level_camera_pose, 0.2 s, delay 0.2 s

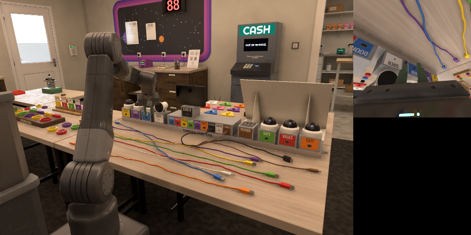R -168 349 1261, -12 87 48, -97 0 -24, 23. Base. Camera 453, -1 29 96, 100 3 0
R458587565488587548403500476023 B500500500

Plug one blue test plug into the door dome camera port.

R432588581474587542415500448023
